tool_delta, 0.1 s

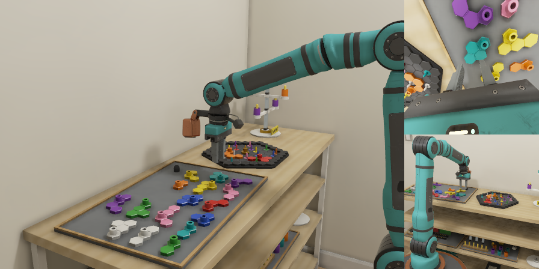R 57 431 1288, 0 100 1, -50 1 -87, 35. Camera 511, 0 26 97, 100 0 0

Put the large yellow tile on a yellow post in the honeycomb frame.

R512536497499500479500
